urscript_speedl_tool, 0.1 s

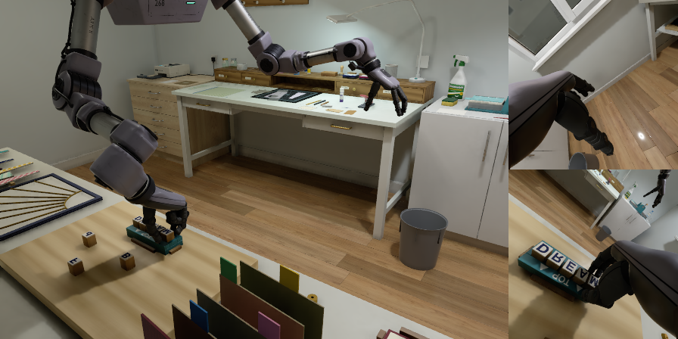R -214 463 751, 1 100 -2, 62 1 78, 33, tips 16 23 124, 23 70 125, 5 71 125, -12 41 60, -27 39 54. L 430 322 1275, 0 100 0, -79 0 61, 96, tips 15 12 123, 26 -105 124, 5 -106 125, -16 -106 122, -40 -102 103. Base. Camera 530, -1 38 92, 100 3 0

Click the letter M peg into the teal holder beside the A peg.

speedl(in_tool([0.000, 0.000, -0.035, 0.00, 0.00, 0.00]), a=5) # right
rq_move(164) # right
set_thumb([-0.008, 0.011, 0.000]) # right
set_index([0.000, 0.000, 0.000]) # right
set_middle([0.000, 0.000, 0.000]) # right
set_ring([0.001, 0.005, 0.009]) # right
set_little([0.001, -0.004, 0.015]) # right
speedl(in_tool([0.000, 0.000, 0.000, 0.00, 0.00, 0.00]), a=5) # left
rq_move(0) # left
set_thumb([0.000, 0.000, 0.000]) # left
set_index([0.000, 0.000, 0.000]) # left
set_middle([0.000, 0.000, 0.000]) # left
set_ring([0.000, 0.000, 0.000]) # left
set_little([0.000, 0.000, 0.000]) # left
set_base([0.000, 0.000, 0.00])
